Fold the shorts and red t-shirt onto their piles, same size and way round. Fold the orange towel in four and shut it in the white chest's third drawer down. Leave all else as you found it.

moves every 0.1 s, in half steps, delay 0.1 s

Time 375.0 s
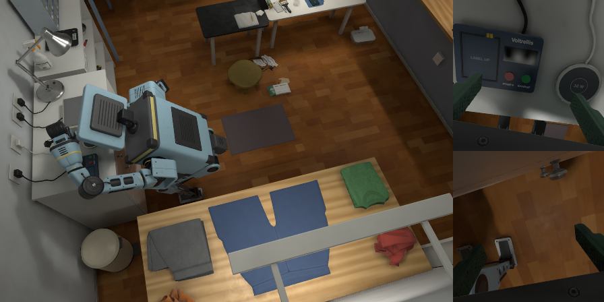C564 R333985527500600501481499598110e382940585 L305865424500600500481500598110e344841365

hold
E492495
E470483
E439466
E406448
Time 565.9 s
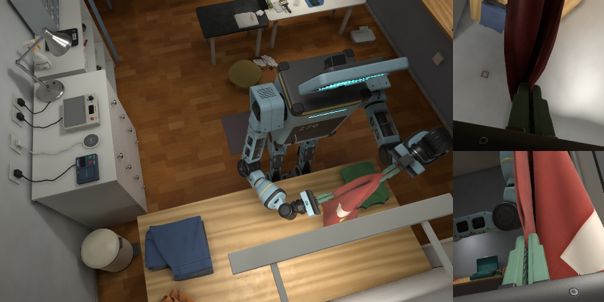C564 R617824353585452522526500403002e530867404 L635755346429558460549500413003e678797390

R483492487497500514500 L517508498e526500505
R481488485496500515500 L517508498500502498500e525500506
R480488482496500517500 L517508496500502498500e525500506
R478486482496500517500 L519508497502502499500e525500506
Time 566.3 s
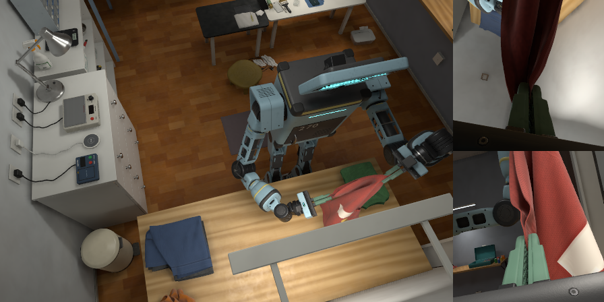C564 R613822350590462523525500403002e522862399 L638757345429559461548500412003e684797391

R478486482495500519500 L519512497502502499500e525502506
R478484482495500519500 L520512495502502499500e525500506
R476482479495500521500 L520512495502502499500e523500506
R476484479495500521500 L520514495501502496500e523500506
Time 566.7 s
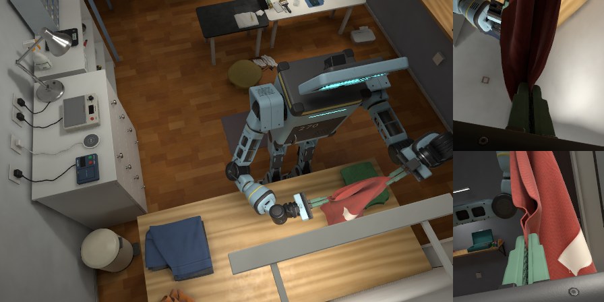C564 R608818346594477524525500403002e515855393 L642760344430561463547501412003e689797393

R476480479494500523500 L517512496501502496500e523500508
R479480478494500523500 L516512494e523498508
R479478476494500523500 L516514494502502499500e521500507
R479480476494500525500 L515516491503502497500e519500507
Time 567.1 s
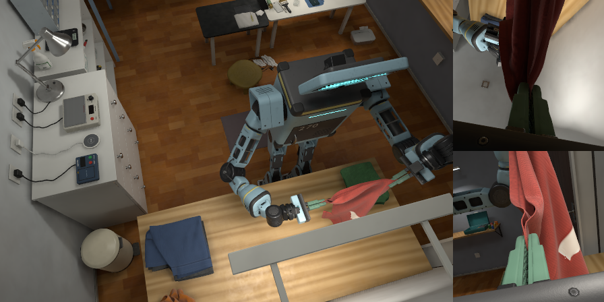C564 R603814341597494525525500403002e508846386 L646762343431562464546500411003e694797394

R481478479494502525500 L510516492e517498506
R483476479492502523500 L508516492499502496500e516500508
R483474477488502522500 L508518492497504495500e516500508
R484476475488502524500 L509518490497502495500e517500506
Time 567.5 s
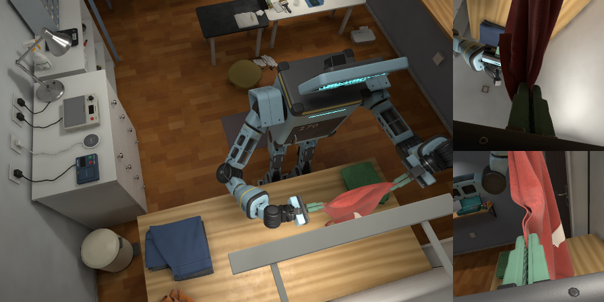C564 R599809336596512524524499403002e505835380 L648766341432565466544499410003e698797396

R484474475488502524500 L509518490497502495500e517500506
R485474478488502522500 L507518489496504493500e515500506
R485470478486504521500 L506516491496504493500e515498506
R485472478486504521500 L506518491495504495500e514500508
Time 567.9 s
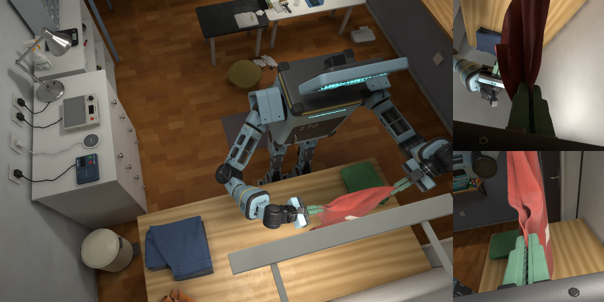C564 R596803331593530521523494403002e504824374 L650770339434567465542494409003e702797397

R486470476488502522500 L506518491495504495500e514502508
R488470476488502522500 L504518491495504495500
R489474479489502520500 L507520489495502495500
R489472479487504519500 L506518491495502495500
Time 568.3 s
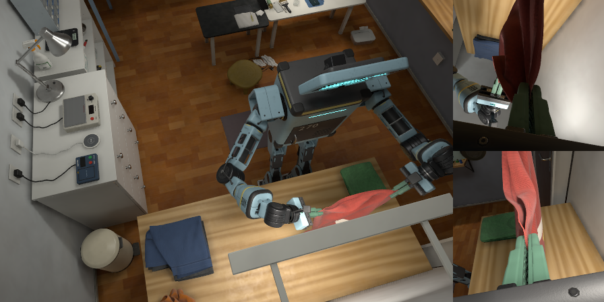C564 R593797326587547515523490403002e506814370 L651774337436568465539490409003e704798399

R489470479487504519500 L504516493495504495500
R490472481489502518500 L504516493495504495500
R492474482492502516500 L504518491497502495500
R494474482490502516500 L502518490497502495500
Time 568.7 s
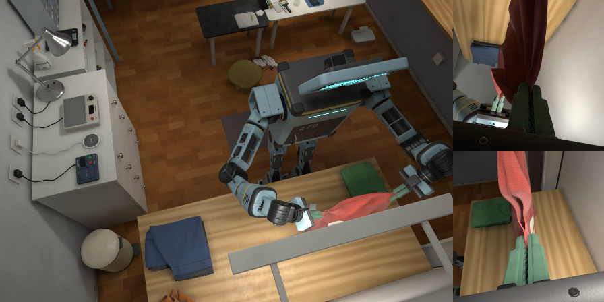C564 R590791322580559510523485404002e509805366 L652778335438570464537485408003e705800399

R494474484490502516500 L502516492497502495500
R496476484492502514500 L501512494497504495500
R495478486492502514500 L503512495497504495500
R497480487493502513500 L503512495497502497500
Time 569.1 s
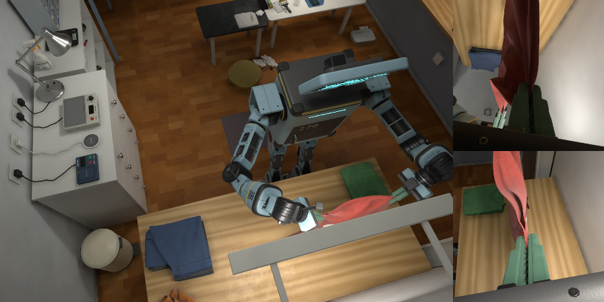C564 R589786318573568505523482405002e512797364 L652781334440571464534482408003e705801399

R497482489493502511500 L501510496497500497500
L500506498
hold
R500500500
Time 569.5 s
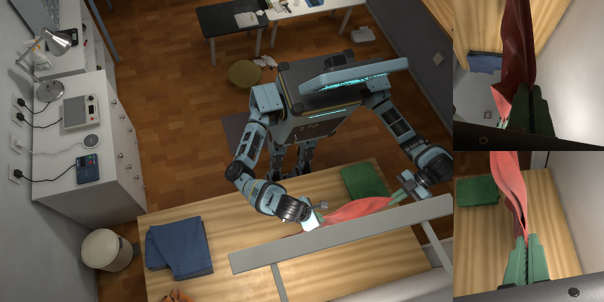C564 R589783316568573501524480405002e515792363 L653783333441571463533480408003e705802400

hold
hold
hold
hold
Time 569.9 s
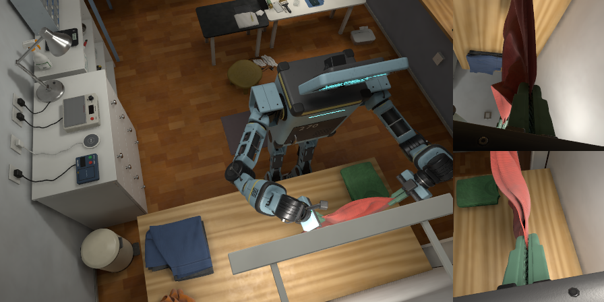C564 R589783316569573501524480405002e515792363 L653783333441571463534480408003e705802400

hold
hold
hold
hold
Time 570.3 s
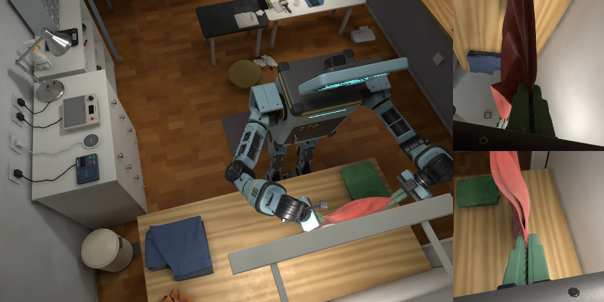C564 R589783316569573501524480405002e515792363 L653783333441571463534480408003e705802400

hold
hold
hold
hold
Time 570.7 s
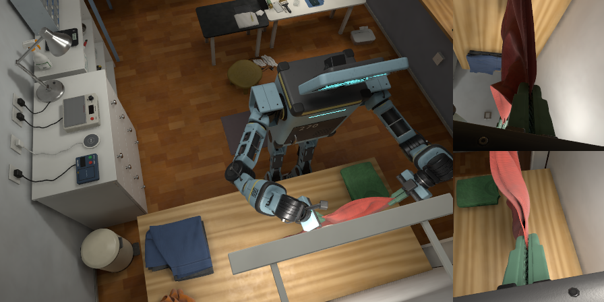C564 R589783316569573501524480405002e515792363 L653783333441571463534480408003e705802400

hold
hold
hold
hold
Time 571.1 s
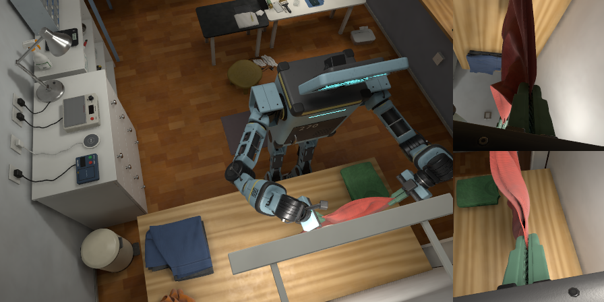C564 R589783316569573501524480405002e515792363 L653783333441571463534480408003e705802400

hold
hold
hold
hold
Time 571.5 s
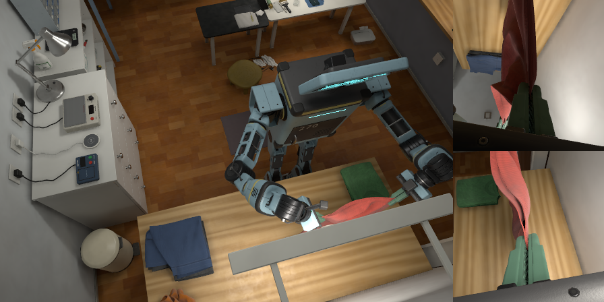C564 R589783316569573501524480405002e515792363 L653783333441571463533480408003e705802400

hold
hold
hold
hold
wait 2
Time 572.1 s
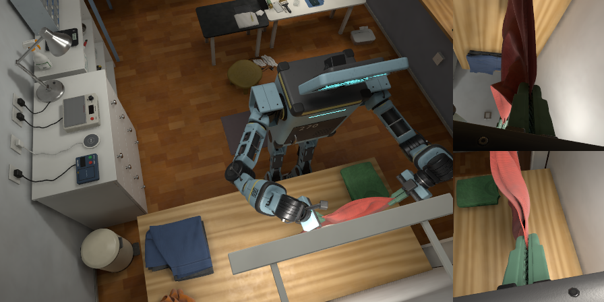C564 R589783316569573501524480405002e515792363 L653783333441571463534480408003e705802400

hold
hold
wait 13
R493500494498498500500 L501500496499502498500
R487500486496498501500 L504500493499504498500
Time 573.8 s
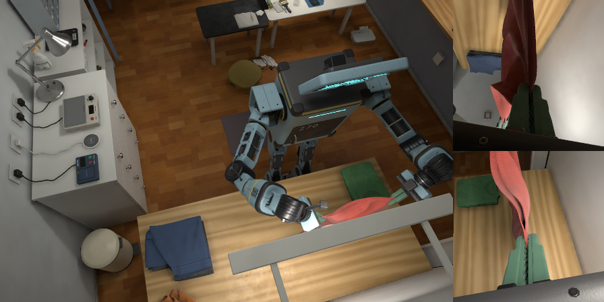C564 R588783316569573502524479405002e515792363 L653783333441572463533480408003e705802400

R482500481496500501500 L505498489497504497500
R480500480496500501500 L507498487497504495500
R478500480496500501500 L507500487497504495500
R476498479493500502500 L507500487497504495500
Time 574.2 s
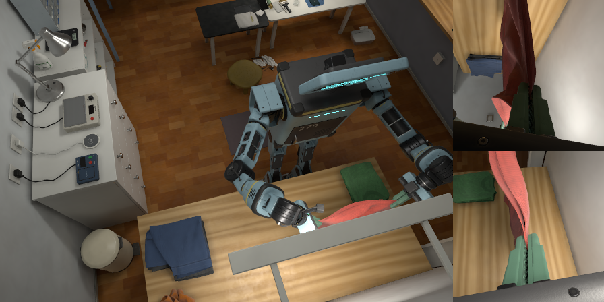C564 R585783312568573500525477406002e515791363 L654783330442573463530477407003e705800399

R480500480 L507500489497502495500
R485500486496500501500 L504498491497502497500
R492500492 L503500495
hold
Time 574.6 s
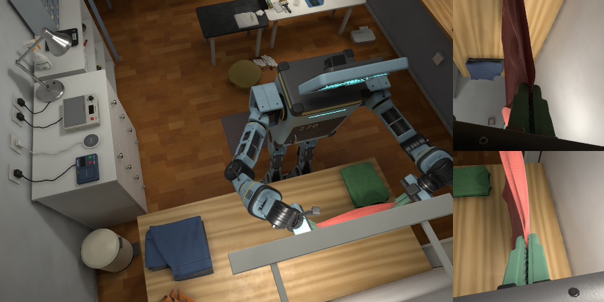C564 R581783309567574498525474407002e515790363 L655783328443573463527474407003e704798399

hold
hold
hold
hold
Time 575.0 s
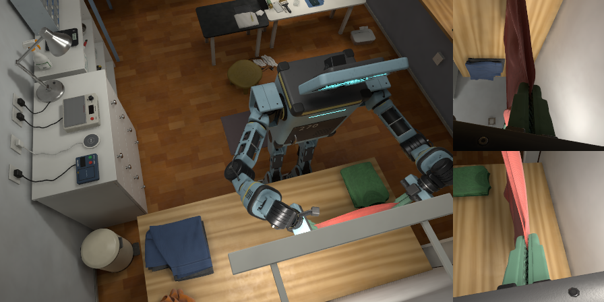C564 R581783309567574497525474407002e515790363 L655783328443573463528474407003e704799399

hold
hold
hold
hold
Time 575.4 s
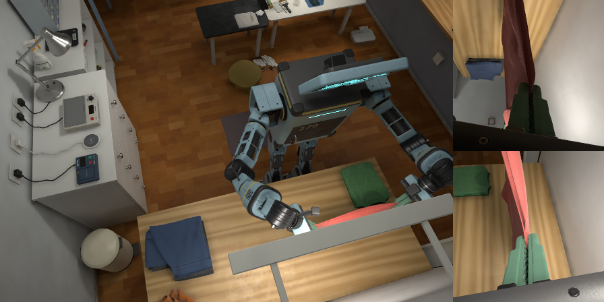C564 R581783309567574497525474407002e515790363 L655783328443573463528474407003e704799399

hold
hold
hold
hold
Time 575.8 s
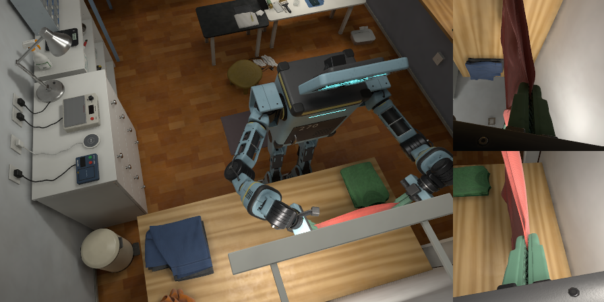C564 R581783309567574497525474407002e515790363 L655783328443573463528474407003e704799399

hold
hold
hold
hold
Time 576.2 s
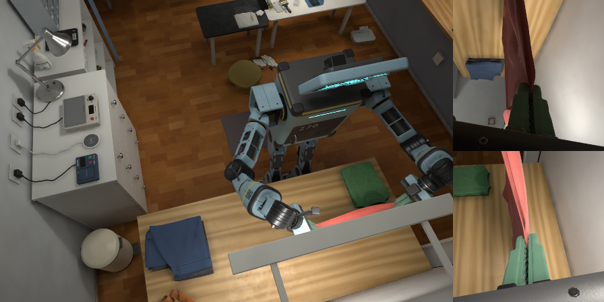C564 R581783309567574497525474407002e515790363 L655783328443573463528474407003e704799399

hold
hold
R503498472494502500500 L503496472493500496500
R509494442486502498500 L509494442487500493500
R512494429482502497500 L512494431486500492500
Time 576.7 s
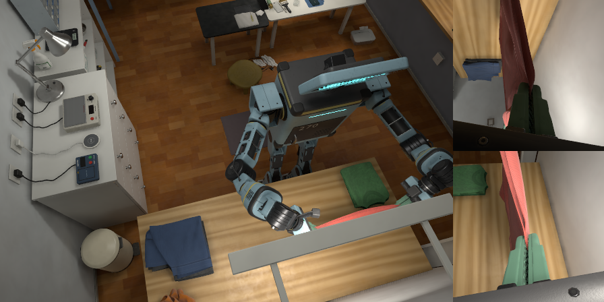C564 R581782305567574495524471407002e516789363 L656782324444573460527471408003e703798398

R512496429482502499500 L512496429484498492500
R512494431480504499500 L510494430482498491500
R511492435480504499500 L509494434480498489500
R509494434478504498500 L509494434480498489500
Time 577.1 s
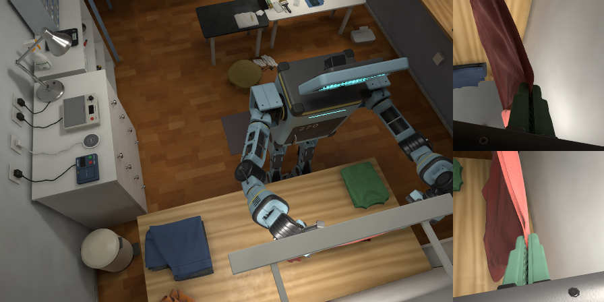C564 R584781290568572484523459412002e525784360 L658781309449571452526459412003e698791396

R508494436476504498500 L510494437478498488500
R507496440476504498500 L509494440476498488500
R506494446476504498500 L508496446476496490500
R506494452474504497500 L506496454476498490500
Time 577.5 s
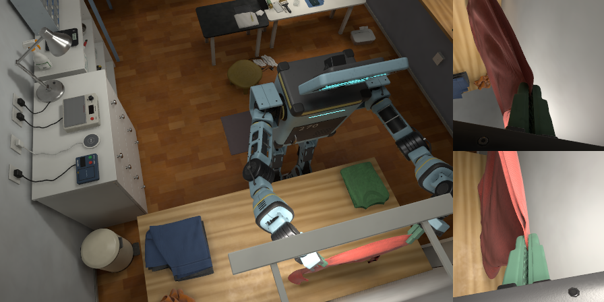C564 R585781277568567471521445419002e533779360 L660780296455567441523444420002e692785394

R505494458472504497500 L507496458476498488500
R503496466472504497500 L505494466476498488500
R501496473474504497500e473524499 L503494474474498487500
R501498482476504498500e468526502 L502498484478498488500
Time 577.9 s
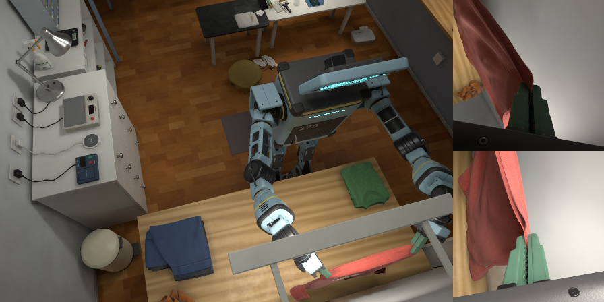C564 R586779268568559457518429432002e534781359 L661779288462559429518429432002e689785393

R500504494482504499500 L501506494484498492500
R497526514492502500500 L499526512493498496500
R491554529504500501500 L495554528504498501500e538554512
R488566538508500502500 L490566539508500502500e539558516
